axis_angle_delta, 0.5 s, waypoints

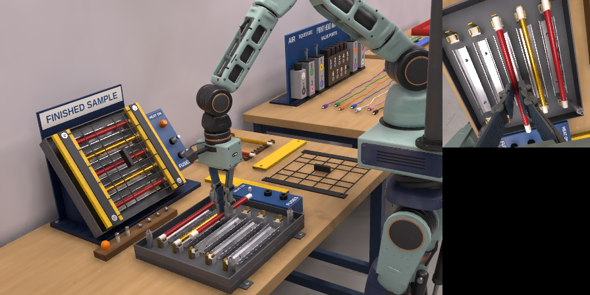R 342 408 89, -1 0 -100, 100 -2 -1, 11. Base. Camera -433 1346 714, 59 -72 -36, -79 -61 -8

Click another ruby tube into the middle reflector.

position: -0.2 1.2 -0.6; rotation: 0.36 -0.25 0.90 1.8; gripper: 0.0
